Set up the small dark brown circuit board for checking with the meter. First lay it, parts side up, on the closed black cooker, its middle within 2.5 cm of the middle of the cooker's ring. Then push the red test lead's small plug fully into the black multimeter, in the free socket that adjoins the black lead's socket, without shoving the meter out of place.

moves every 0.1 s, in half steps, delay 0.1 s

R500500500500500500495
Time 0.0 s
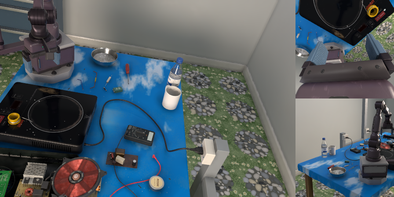C540 R431657460500600500427500432094e415579528

R508506497498494501500
R522514493496484500484
R541526486494468502500
R560538478489452502486
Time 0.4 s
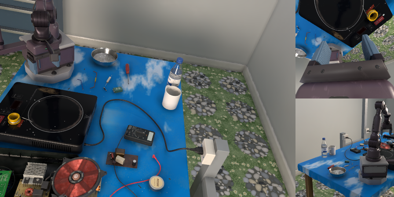C540 R435660458500600497436497423077e417580526

R575548473484442505500
R583552470483438506486
R586554471484436508500
R586554471483434511486
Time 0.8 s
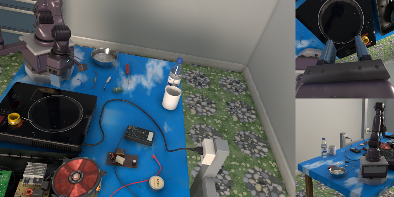C540 R455672452499599484482484403039e423585517

R585552469483434514500
R585552469483436514493
R585554469484436515500
R585554469483436518500
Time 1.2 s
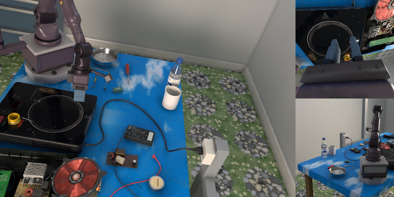C540 R471683446498596473526474407028e434594509

R585552469482438521500
R585552469483438522500
R585552469483438525500
R585552469483440525500
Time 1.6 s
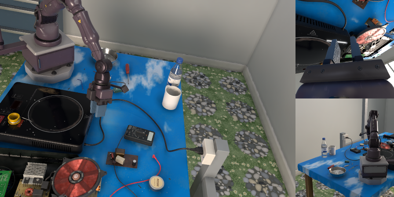C540 R489694440498592461569473433028e447607503

R585552469482440528500
R585552469483440530500
R583550470484444531500
R579548471484448531500
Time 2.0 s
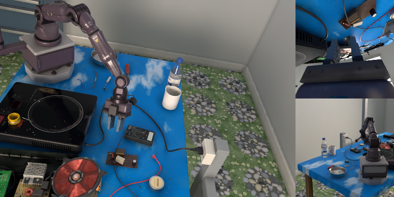C540 R508706433498586450595486471028e459626500

R566540477486458526500
R546528483489470519500
R526514488493482512500
R511504495
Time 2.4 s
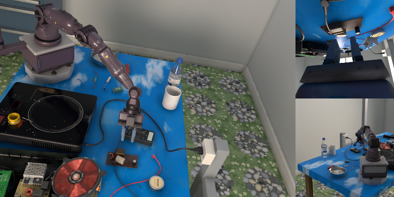C540 R518712430498582443600500496028e465644501

hold
R499500498500500500500
R499500498
hold
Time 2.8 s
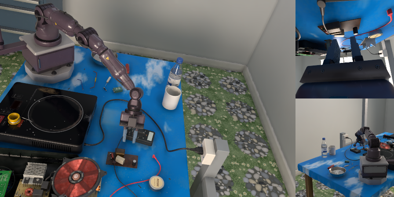C540 R518712430498582443600500496028e465644501

R499510498
R499524498
R500536496
R500542496500500500512
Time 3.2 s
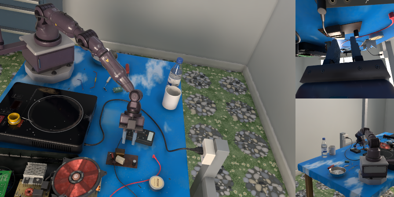C540 R518717429498582443600500496028e465649501

R491536496
R482522497500500500520
R473510496
R472504497
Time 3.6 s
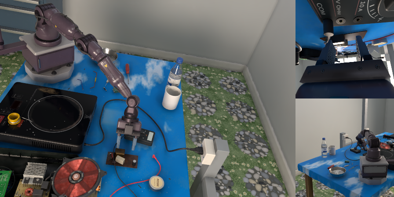C540 R515722428498582443600500496051e464650500

R479504492
R489508486
R495510482
R500510481
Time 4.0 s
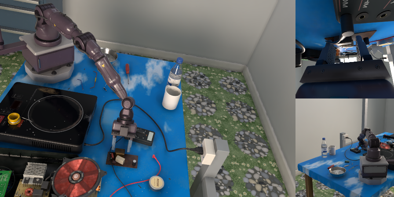C540 R512724425498582443600500496051e462650498

R499508487
hold
hold
R500500500500500500493
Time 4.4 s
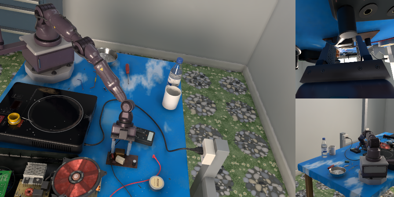C540 R512725424498582443600500496051e462654498

hold
R500500500500500500493
hold
R500500500500500500493
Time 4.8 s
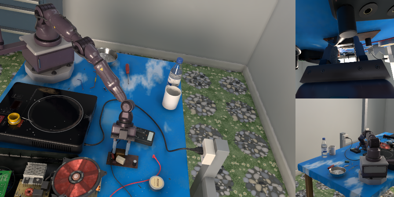C540 R512725424498582443600500496040e462654498

hold
hold
R509498504500494500504
R524496508500484500500
R535490511500476500500
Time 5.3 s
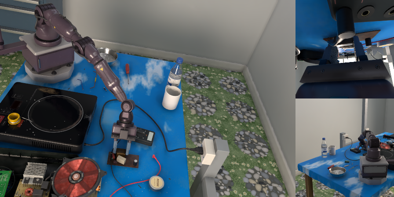C540 R514724425501582443600500501040e462653498

R541484512499472498500
R541468516499472498500
R535446518500474500500
R517428520
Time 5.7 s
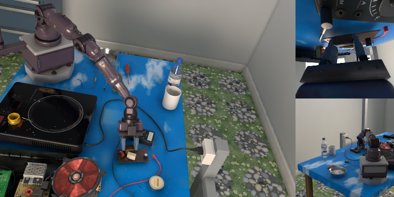C540 R522717428512582444598500522040e463647498

R494418520500504500500
R483424518500514500500
R481442515500516500500
R487466509500512500500
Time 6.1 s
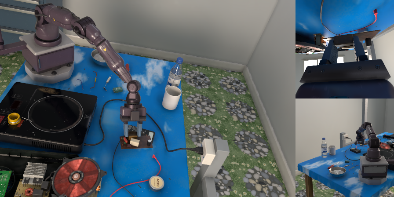C540 R520702432509582443599500516040e461630501

R495486503
hold
hold
R483500506500506500500
R461500513500512500500
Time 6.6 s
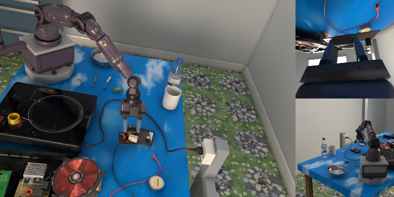C540 R518700433507582443599500512040e461628502

R436500522500520500500
R415500531500528500500
R401500538500532500500
R393500540501534502500
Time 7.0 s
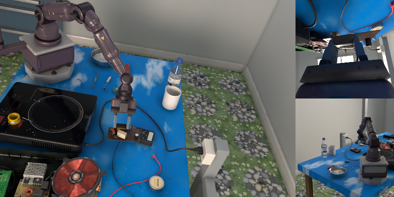C540 R504700438499582442600499497040e458615507

R388500541501536502500
R388500541501538502500
R389500542500536500500
R389502542498536501500
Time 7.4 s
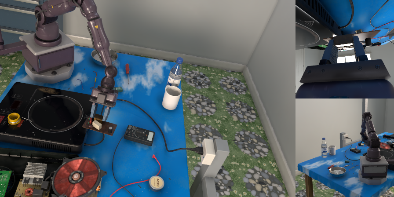C540 R480701447484582445596500471040e455604514

R389502542499536503500
R389500542501536502500
R392500543500536500500
R398502541500534500500e480480506
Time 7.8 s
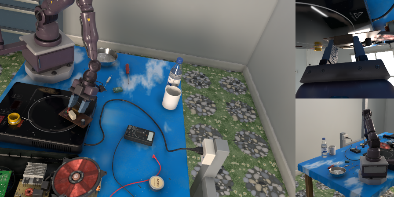C540 R456701456470582451585499447040e452598518

R421512532501526502500
R446522520501518502500
R473528510
R492526503
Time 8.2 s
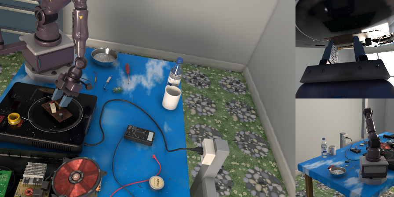C540 R441704462462582457574500433040e452599517

R500516500
R500506500500500500517
hold
hold
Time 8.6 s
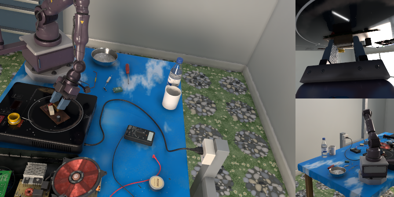C540 R441707462461582458574500433055e453600517

hold
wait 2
R502482499
R504464502499502498500
R515458524493512493500
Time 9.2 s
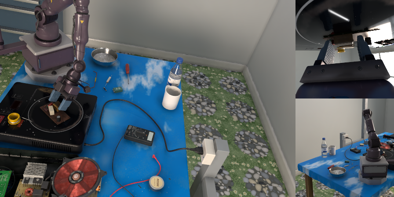C540 R441704462462582457574500433057e451597518

R530464550485522484497
R546484572478532474500
R555504586475540468500
R559514593476542466500
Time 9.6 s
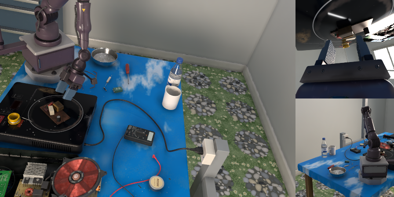C540 R450699477466582453555477420054e453593531

R558516594476542463500
R558516594478544462500
R560516594480544461496
R560516594480544461500
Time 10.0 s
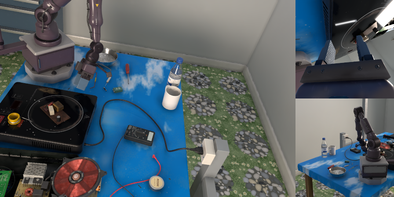C540 R462702495473582450523454414050e459594548

R559516593481544460500e512512563
R560516594483544459500e505508542
R560516594486544459500e505508530
R560516594487542458500e507512526
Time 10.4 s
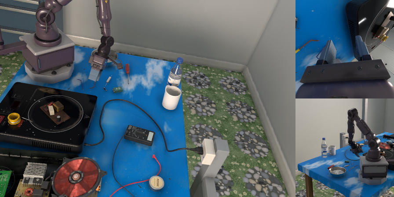C540 R475705515480582446479442421050e461597559

R560516594489542457497e511514521
R560516594491544456500e515518519
R560516594491544456500e516522518
R560516594493542455500e521526518
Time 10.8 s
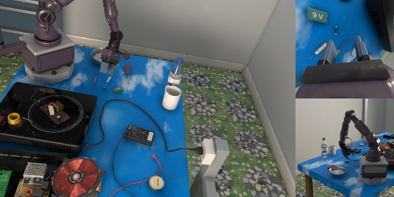C540 R488709536488582444439450439047e464601564

R560516594495542456497e522530517
R560514594495544456500e526536514
R559514595498544456500e527540513
R555516590499540458500e526542512
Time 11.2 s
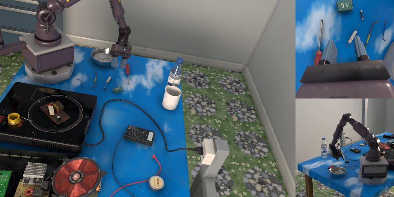C540 R501712557497582442410473466044e469608567

R552514581501536461500e527544509
R542510561502528470500e521536503
R528506539501518480500e514526500
R513504520500508488500e507514500
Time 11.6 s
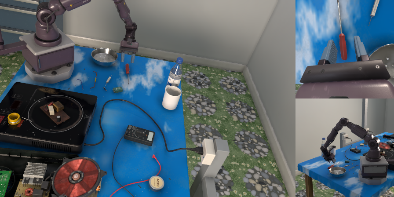C540 R510714572503582443401497489044e474616569

hold
R500502500502500499500
hold
hold
